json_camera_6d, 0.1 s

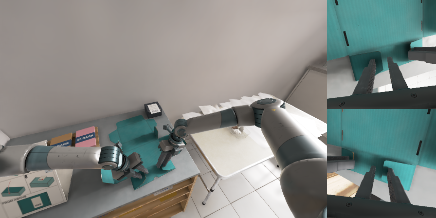R -11 304 708, -37 83 41, 81 7 59, 30. L -107 335 669, 37 59 71, 81 -59 6, 30. Base. Camera 718, 0 -78 -63
{"right": {"position": [-0.011, 0.304, 0.708], "rotation": [-0.460, -0.552, 0.696, 0.807, 0.068, 0.587], "gripper": 0.030}, "left": {"position": [-0.107, 0.335, 0.669], "rotation": [-0.457, -0.553, 0.697, 0.807, -0.586, 0.065], "gripper": 0.030}, "base": [0.000, 0.000, 0.000]}

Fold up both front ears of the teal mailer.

{"right": {"position": [-0.012, 0.306, 0.708], "rotation": [-0.460, -0.553, 0.695, 0.806, 0.068, 0.588], "gripper": 0.030}, "left": {"position": [-0.106, 0.337, 0.670], "rotation": [-0.457, -0.554, 0.695, 0.807, -0.587, 0.063], "gripper": 0.030}, "base": [0.000, 0.000, 0.000]}
